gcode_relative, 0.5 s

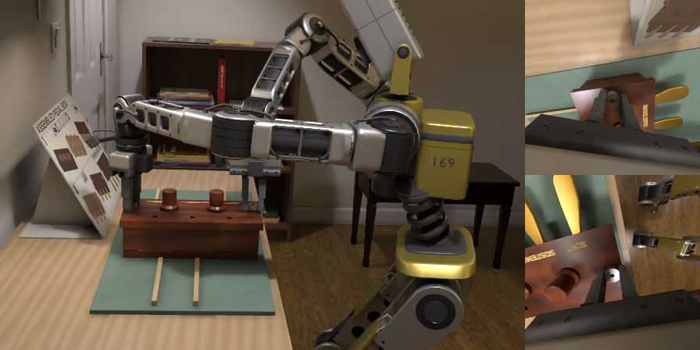R 333 112 116, 0 0 -100, -97 -26 0, 23. L 589 190 114, 0 0 -100, -10 -100 0, 23. Base. Camera 27 1531 614, 19 -94 -28, -98 -21 5

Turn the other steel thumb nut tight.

T1 G91 G1 X-0.2 Y-0.3 Z-0.2 A0.1 B0.0 C22.6 S35.0
T2 G91 G1 X0.0 Y0.0 Z0.0 A0.0 B-0.1 C22.6 S35.0
